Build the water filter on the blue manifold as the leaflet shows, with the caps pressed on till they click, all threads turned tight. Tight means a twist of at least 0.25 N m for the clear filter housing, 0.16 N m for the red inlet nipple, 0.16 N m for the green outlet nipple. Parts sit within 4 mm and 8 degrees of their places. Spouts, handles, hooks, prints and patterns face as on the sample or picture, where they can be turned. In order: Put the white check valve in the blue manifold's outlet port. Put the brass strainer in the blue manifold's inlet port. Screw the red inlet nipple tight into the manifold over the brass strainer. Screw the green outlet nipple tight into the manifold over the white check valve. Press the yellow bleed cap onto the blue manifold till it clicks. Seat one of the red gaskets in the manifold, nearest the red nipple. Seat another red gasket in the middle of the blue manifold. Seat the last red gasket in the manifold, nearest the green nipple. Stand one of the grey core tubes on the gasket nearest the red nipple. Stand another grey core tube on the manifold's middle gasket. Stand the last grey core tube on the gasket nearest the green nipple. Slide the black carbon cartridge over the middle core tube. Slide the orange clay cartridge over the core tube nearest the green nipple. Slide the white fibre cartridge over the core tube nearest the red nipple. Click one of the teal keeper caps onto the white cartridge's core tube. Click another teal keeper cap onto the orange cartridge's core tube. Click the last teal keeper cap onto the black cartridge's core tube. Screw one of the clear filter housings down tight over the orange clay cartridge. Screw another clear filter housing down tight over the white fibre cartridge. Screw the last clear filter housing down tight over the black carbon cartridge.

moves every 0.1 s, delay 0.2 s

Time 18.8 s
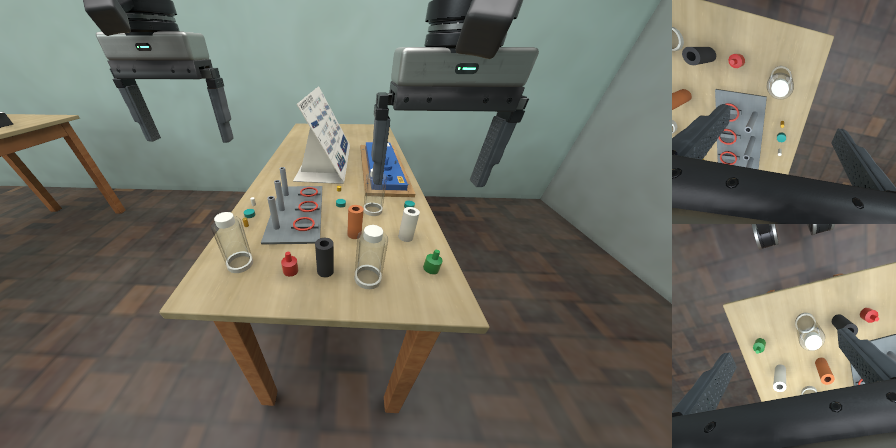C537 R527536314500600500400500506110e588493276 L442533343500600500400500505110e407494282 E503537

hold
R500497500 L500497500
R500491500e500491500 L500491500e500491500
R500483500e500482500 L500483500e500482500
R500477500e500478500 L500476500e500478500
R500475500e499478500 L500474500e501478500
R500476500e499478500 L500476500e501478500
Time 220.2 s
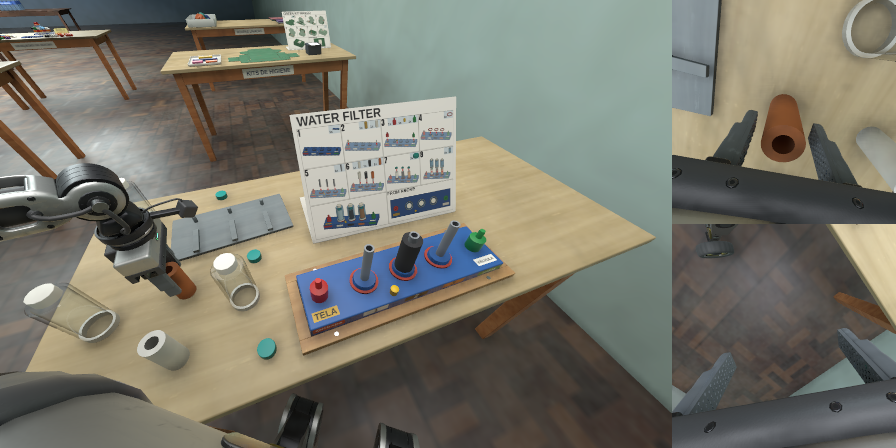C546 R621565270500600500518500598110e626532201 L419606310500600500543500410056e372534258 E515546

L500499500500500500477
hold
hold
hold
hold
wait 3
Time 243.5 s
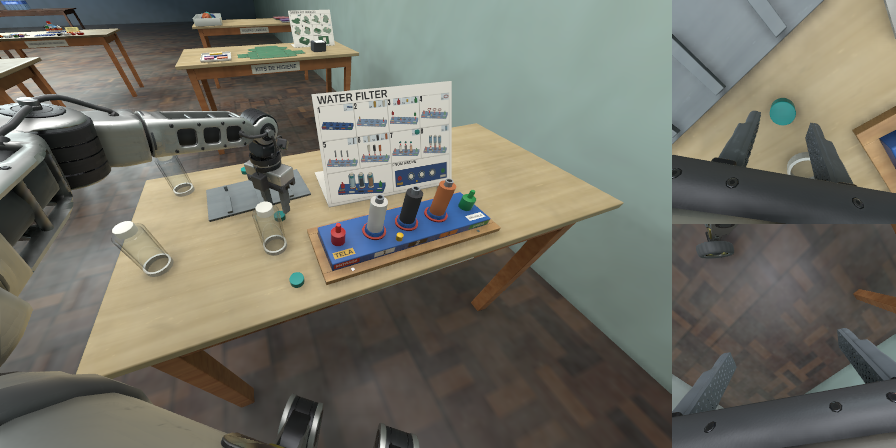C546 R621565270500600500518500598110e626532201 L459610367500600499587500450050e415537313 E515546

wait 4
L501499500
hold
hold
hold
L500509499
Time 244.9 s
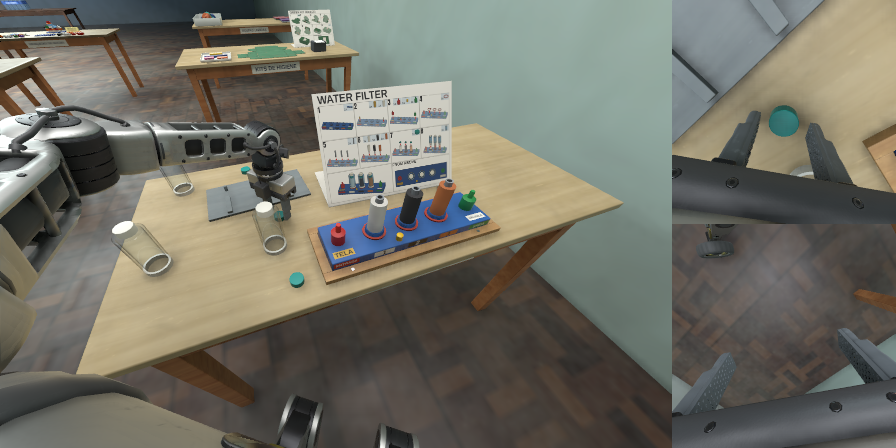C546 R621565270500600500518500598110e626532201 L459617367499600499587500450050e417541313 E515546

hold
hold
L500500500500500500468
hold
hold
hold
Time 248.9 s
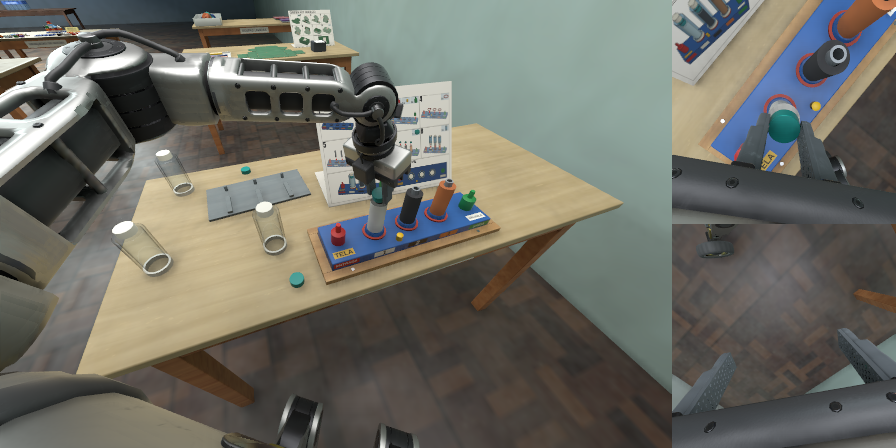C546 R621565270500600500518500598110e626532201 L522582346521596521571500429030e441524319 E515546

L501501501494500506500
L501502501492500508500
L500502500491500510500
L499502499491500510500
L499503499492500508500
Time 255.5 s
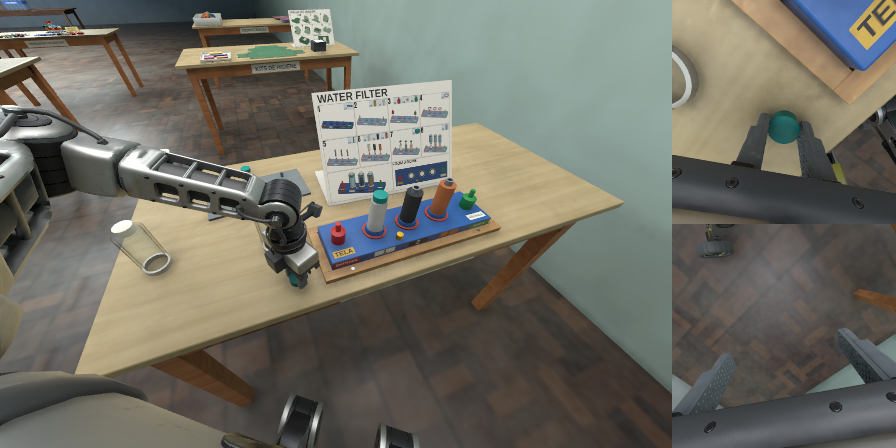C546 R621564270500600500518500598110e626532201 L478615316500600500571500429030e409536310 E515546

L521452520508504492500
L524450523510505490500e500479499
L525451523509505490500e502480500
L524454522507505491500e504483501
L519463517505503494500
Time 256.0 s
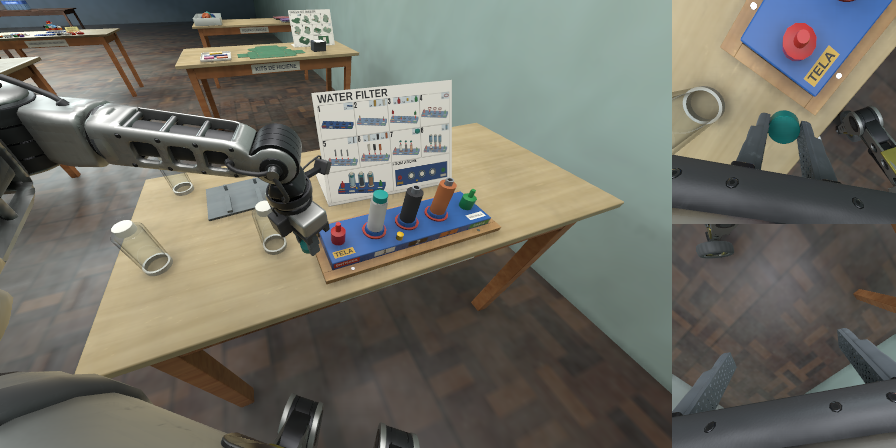C546 R621564270500600500518500598110e626532201 L487594325512599511566500425030e409529310 E515546

L513474512503502496500
L507486506
hold
hold
hold
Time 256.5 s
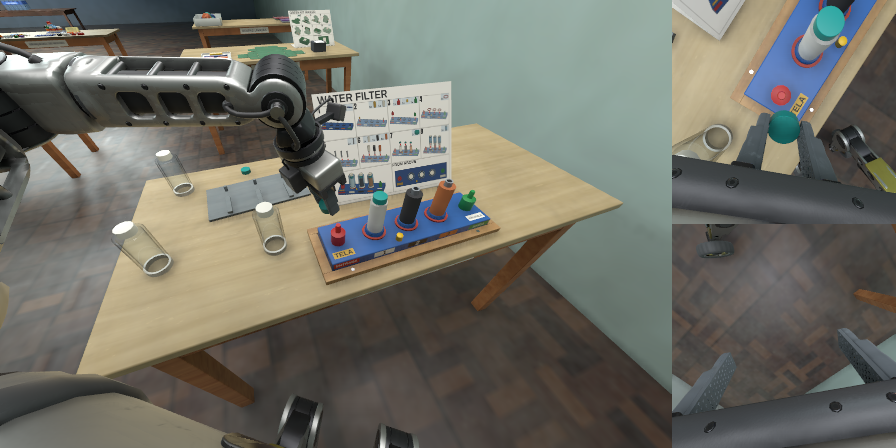C546 R621565270500600500518500598110e626532201 L495577333523596518562500422030e411523310 E515546

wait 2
B504500494
B513500480
B525499464
R501501500 B534498450
L502501501 B541498440
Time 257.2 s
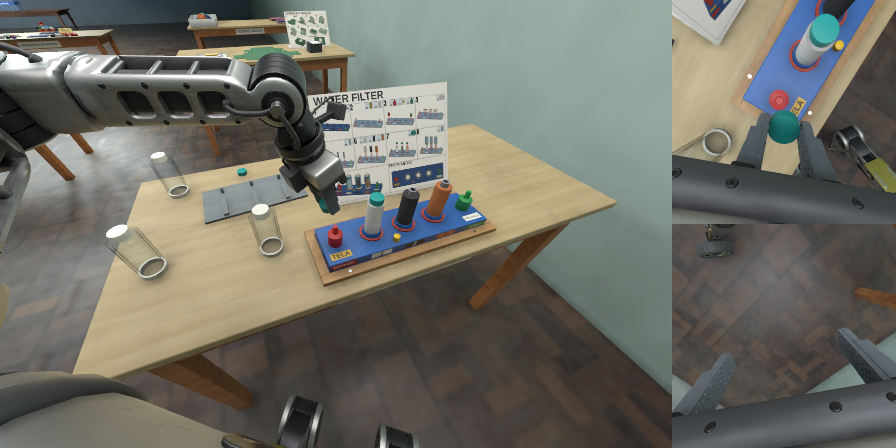C546 R621565270500600501518499598110e626532202 L495577333524595518562500422030e412523311 E515546

B545498434
B547497432
B546497433
B541498439
B534498450
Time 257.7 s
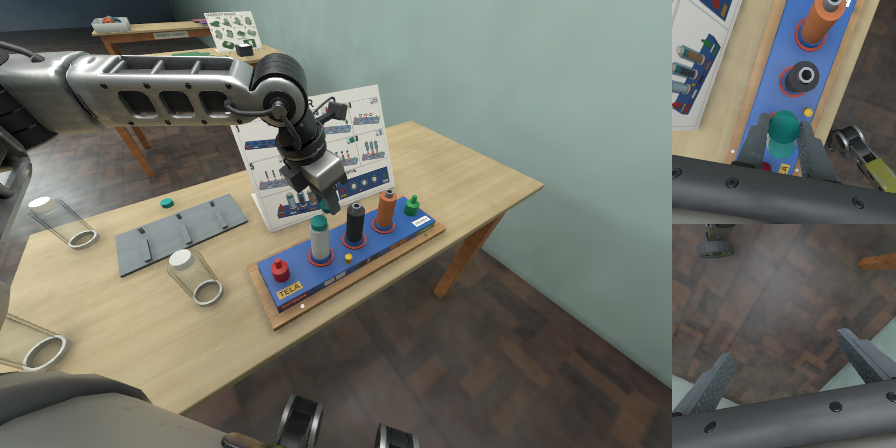C546 R621565270500600500518500598110e626532200 L496578333523596518562500422030e415523315 E515546

B525499463
B514499478
L499499499
R499499500 L498499499
hold
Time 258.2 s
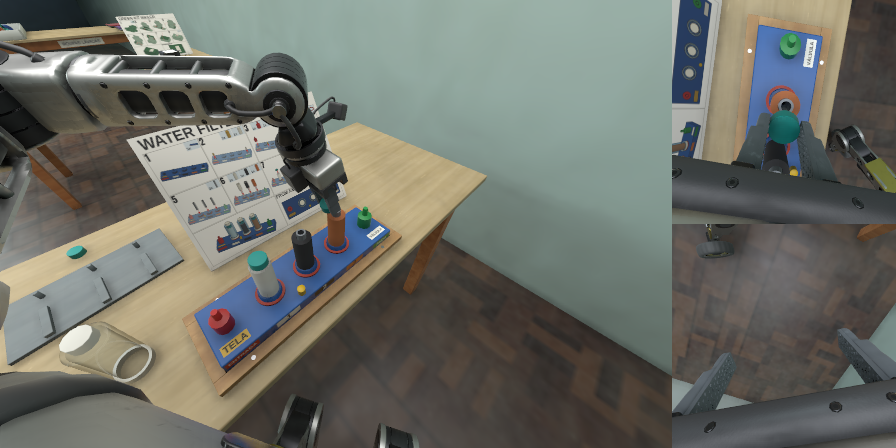C546 R621565270500600500518500598110e626532201 L496578333523596518562500422030e412523310 E515546

hold
hold
hold
L500503500
L501506501
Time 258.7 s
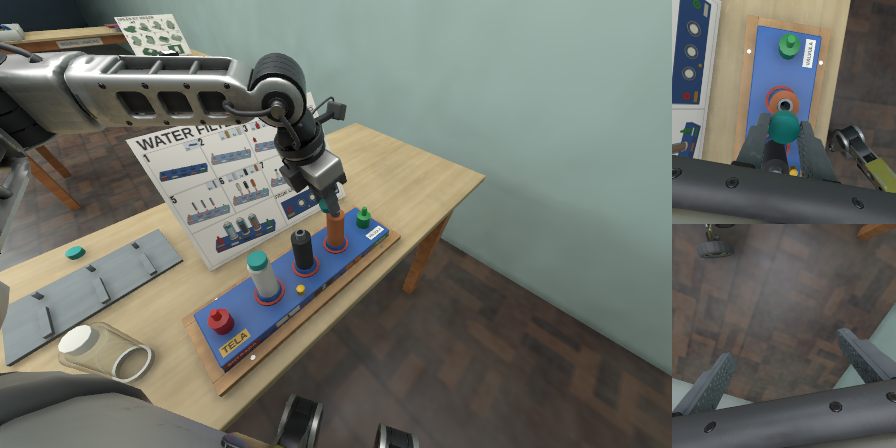C546 R621565270500600500518500598110e626532201 L495577333523596518562500422030e411523311 E515546

L501505500
hold
L500500500
hold
L500500501
L502503502
L503505504
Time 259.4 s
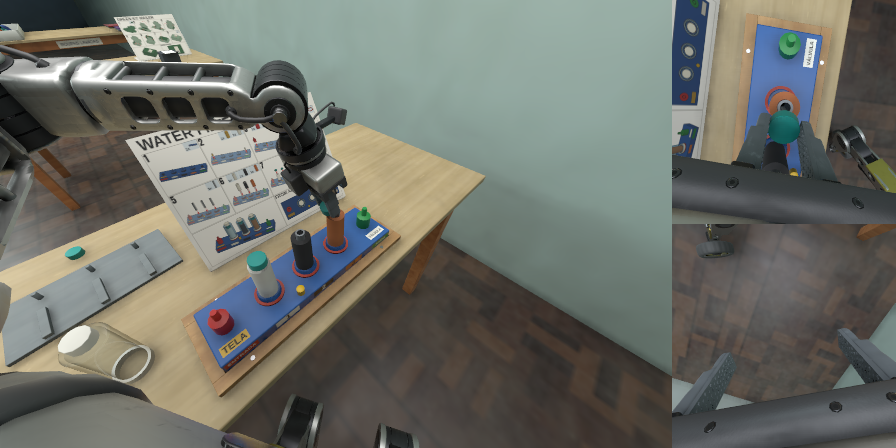C546 R621565270500600500518500598110e626532201 L496579333523596518562500422030e412524311 E515546

L505506505
L506505505
L505503504
L504501503
L503501502
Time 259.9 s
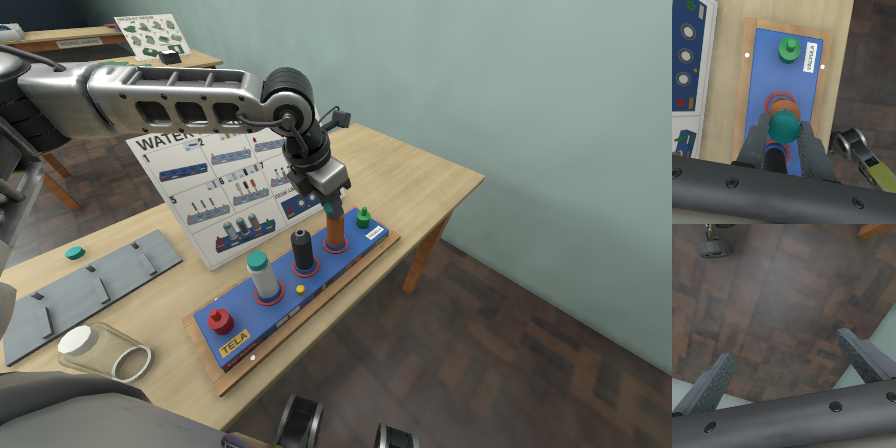C546 R621565270500600500518500598110e626532201 L498582335523596518562500422030e414525312 E515546

L502501502500500501500
L501501502498500503500
L501501501495500506500
L501501500493500509500
L500502500492500511500
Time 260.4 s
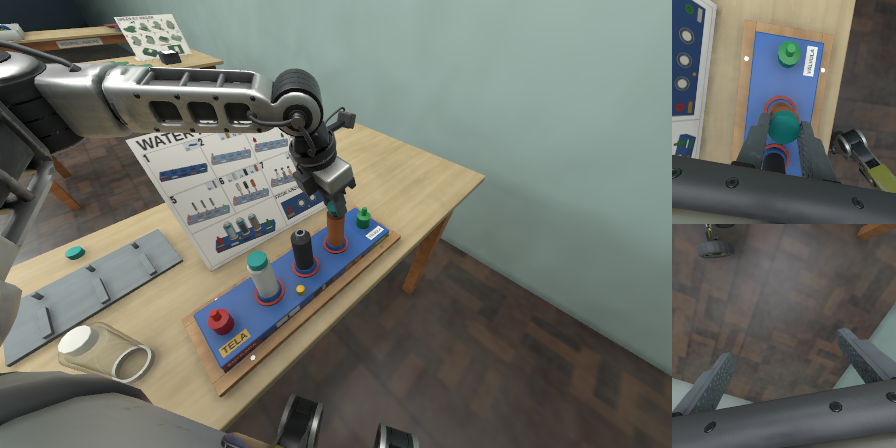C546 R621565270500600500518500598110e626532201 L499582336520597516562500422030e418525314 E515546

L500502499493500511500
L499503499493500509500
L499502499495500506500
L499502499497500504500
hold
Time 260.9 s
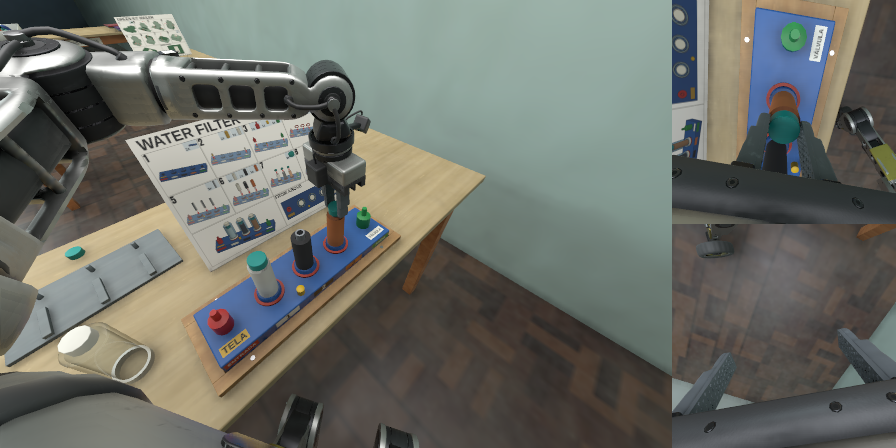C546 R621565270500600500518500598110e626532201 L499583336502600502562500422030e428524317 E515546

hold
L499506500
L499511500
L500514500
L499519500
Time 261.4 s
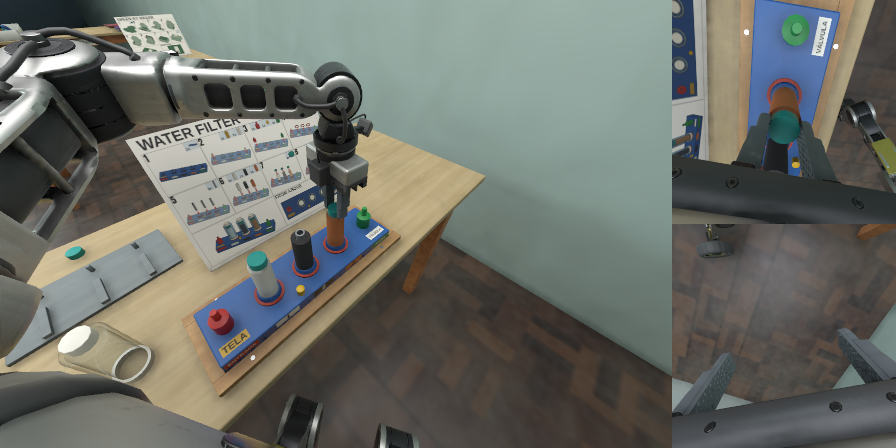C546 R621565270500600500518500598110e626532201 L499584336500600501562501422030e429524317 E515546

hold
hold
L498513499
L498508499
L498506499
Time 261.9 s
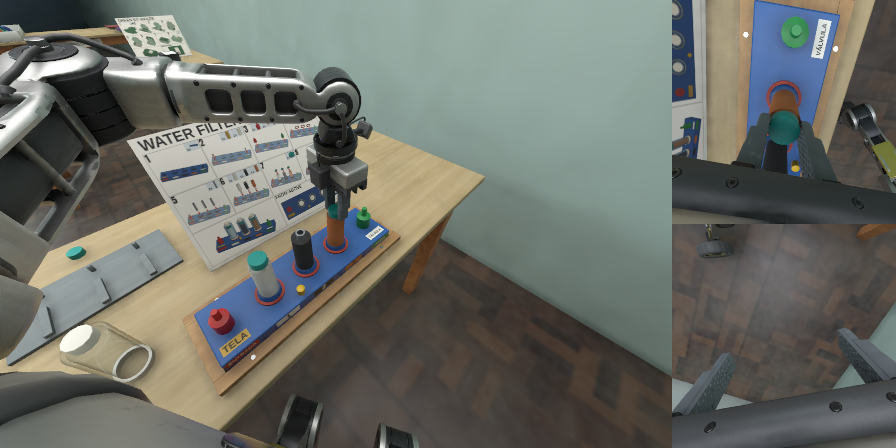C546 R621565270500600501518499598110e626532202 L499585336501600502562501422030e429525318 E515546

L498505500
hold
hold
L500500500500500500500
hold
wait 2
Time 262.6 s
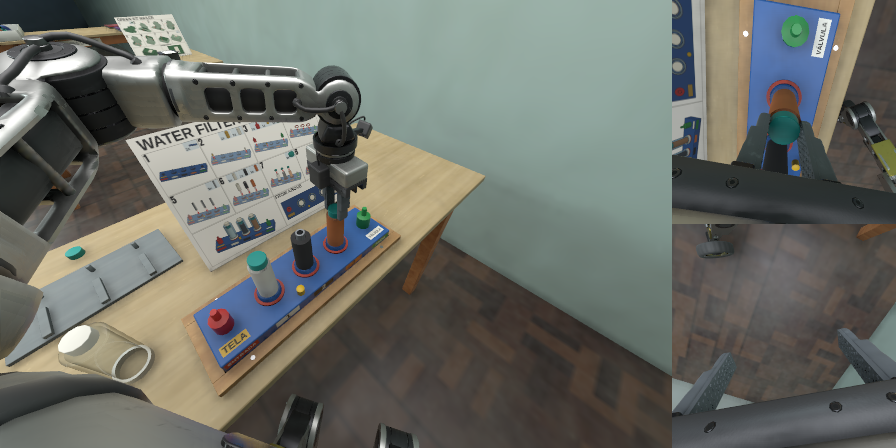C546 R621565270500600500518500598110e626532201 L499585336501600501562501422030e429524317 E515546

L500500501500500500520
hold
hold
hold
hold
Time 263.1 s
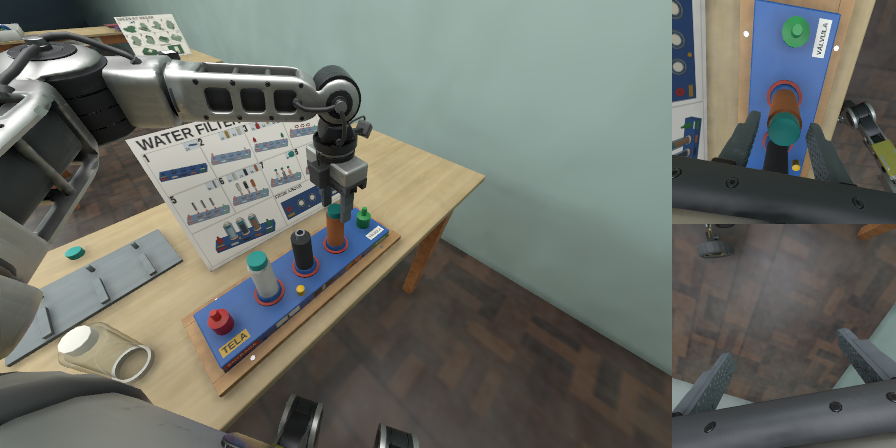C546 R621565270500600500518500598110e626532201 L499585336501600501562501422050e429524317 E515546

L498494498499500501500
L494487497
L481484494500498501500
L465485489500497500500
L453489486500496500500
L445495484500495500500
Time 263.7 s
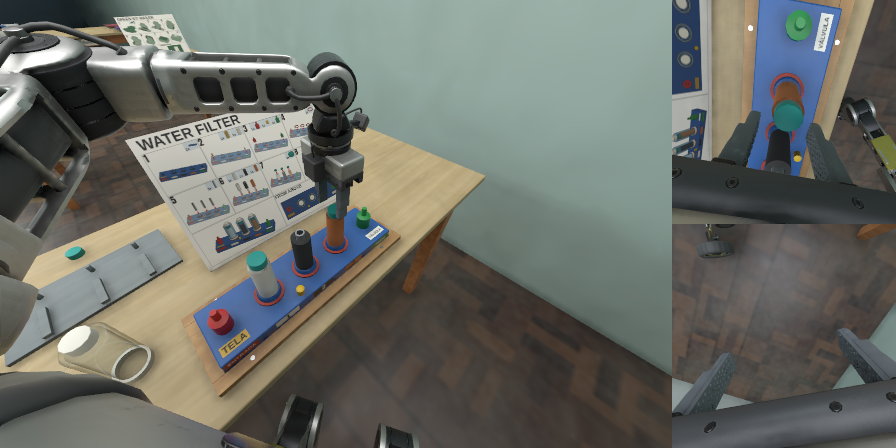C546 R621565270500600500518500598110e626532201 L493580334499600501563501423050e421522314 E515546

L442498485499494500500
L441498486499493500500
L440498488500493501500
L440498490500493501500
L440498491499492500500
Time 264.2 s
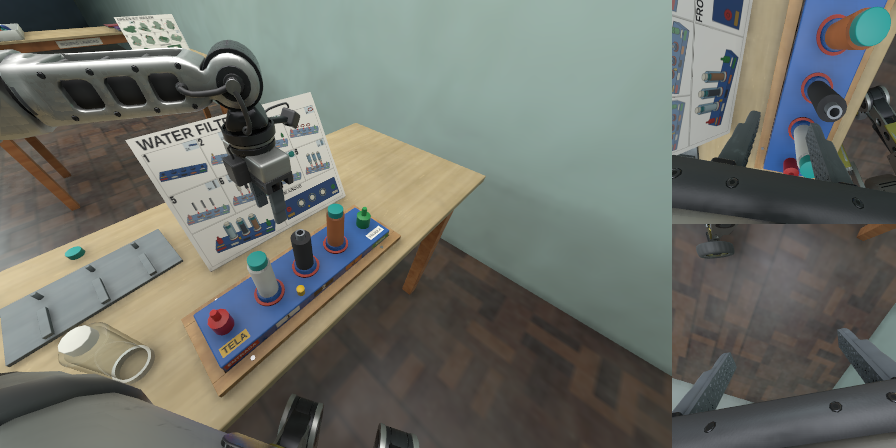C546 R621565270500600500518500598110e626532201 L463577326500600501571500430050e393525297 E515546

L440498493499492500500
L440498495500492501500
L440498496500491501500
L439498498500491500500
L439498500500492500500
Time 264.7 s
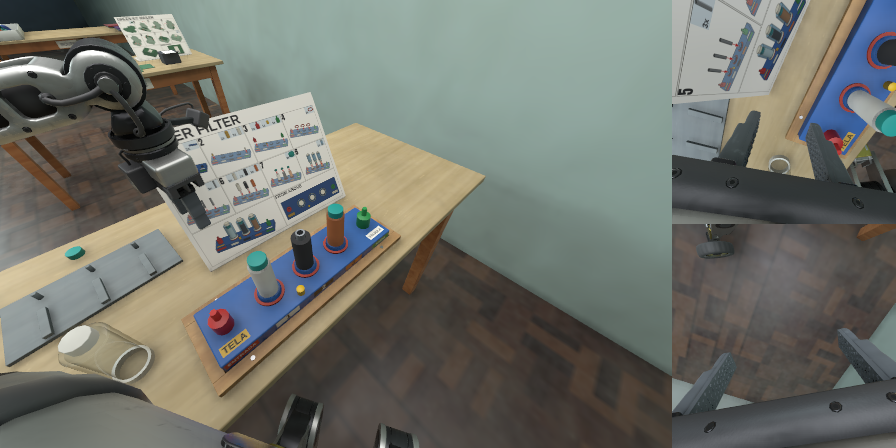C546 R621565270500600500518500598110e626532201 L433576322500600500580500440050e378530277 E515546

L440499502500492501500e494510471
L440500503499491501500e497511478
L441505505499491500500
L442512506500492500500
L445522507500492501500
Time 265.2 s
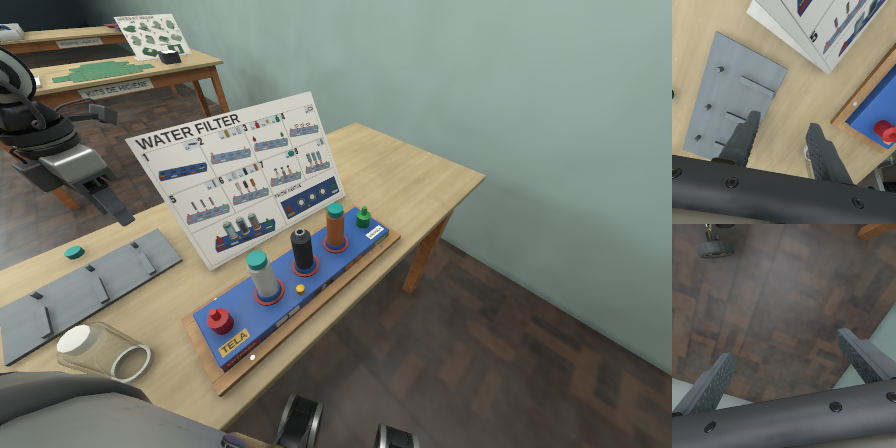C546 R621565270500600500518500598110e626532201 L397575323500600500590499456050e372537256 E515546

L448528509500492501500
L450532511500493501500
L450534512501493501500
L451534512501493501500
L452533514501494501500
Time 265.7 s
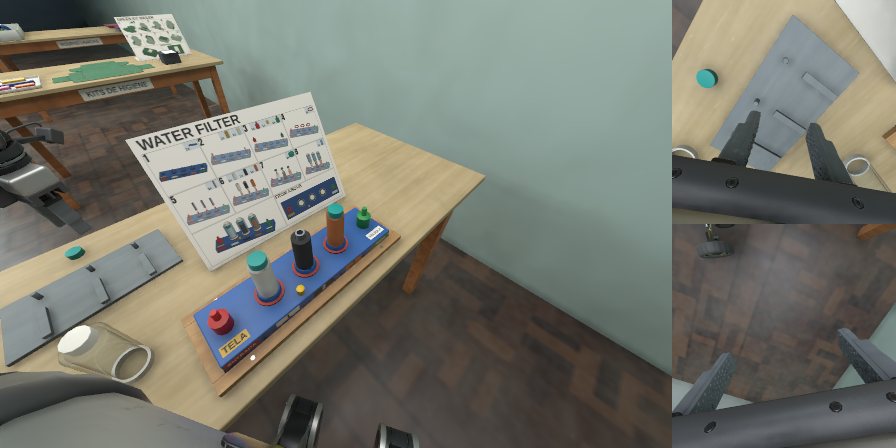C546 R621565270500600500518500598110e626532201 L368588327501600499595499469050e372536256 E515546

L455532515500495501500
L459531514500496501500
L469526511501497501500
L480520508
L490512506
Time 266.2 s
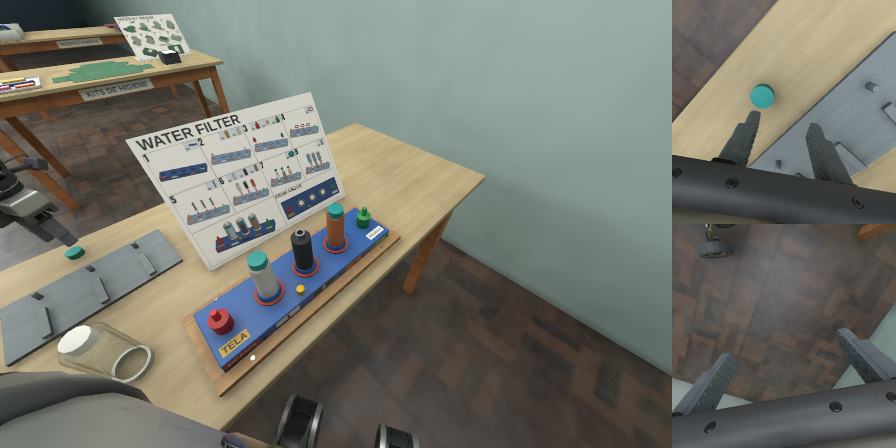C546 R621565270500600500518500598110e626532201 L343606333501600499598499479050e376535273 E515546

L497505504
hold
hold
hold
hold
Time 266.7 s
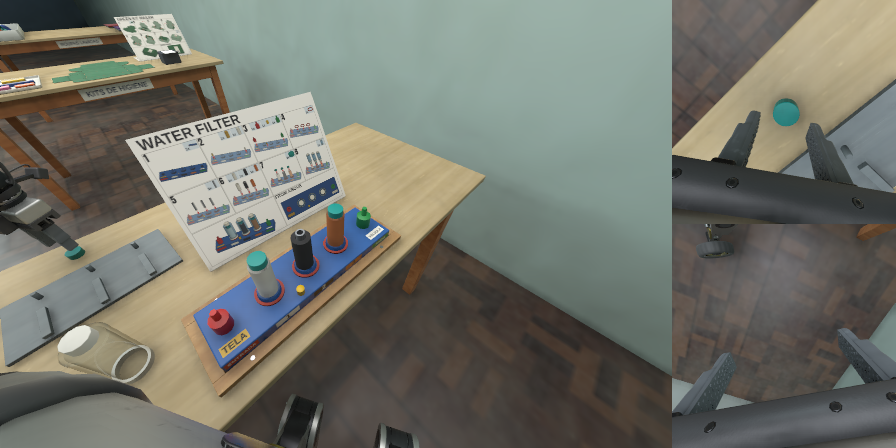C546 R621565270500600500518500598110e626532201 L339610335500600500598500480050e378536277 E515546

L501508501
L502516501
L502520501
L500518500
L500511500
